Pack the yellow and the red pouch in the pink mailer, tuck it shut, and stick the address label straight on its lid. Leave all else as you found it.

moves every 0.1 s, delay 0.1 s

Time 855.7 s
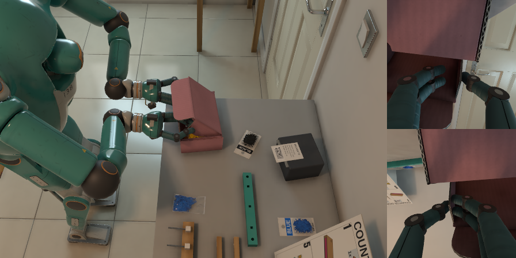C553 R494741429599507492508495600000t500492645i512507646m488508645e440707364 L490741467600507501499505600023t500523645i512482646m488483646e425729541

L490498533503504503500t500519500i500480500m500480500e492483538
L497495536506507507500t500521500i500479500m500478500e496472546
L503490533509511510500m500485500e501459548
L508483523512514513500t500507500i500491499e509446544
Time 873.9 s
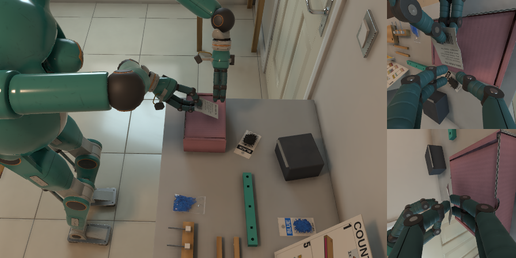C553 R498738450585550488450586507000t500491645i512504646m488505646e458664397 L517734455497582443504557582013t500516646i512486647m488485647e459674532

R499506500501500504500 L496507492
R499508500501500505500 L494509489
R499509500502500506500 L493510486
R499510499502500507500 L493511485
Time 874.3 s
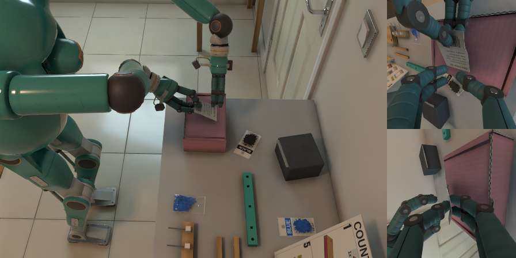C553 R498741450582556489445583508000t500491645i512504646m488505646e458665396 L515737451497582443504557582013t500516646i512486647m488485647e459675530

R499510499501500507500 L494512487
R499509500501500506500t500508496m500496498 L495512490e501503496
R499507501501500504500e500500499 L496511494e501502497
R499505500501500503500e500499500 L498509497
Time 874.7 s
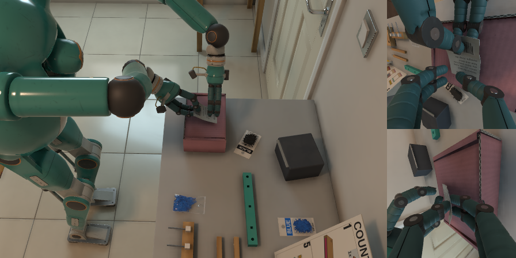C553 R497745450577563490437577510000t500491645i512504646m488505646e458666394 L513743446497582443504557582013t500516646i512486647m488485647e460677528

R500501500 L499507499
L499509500
L500507500
L500506500
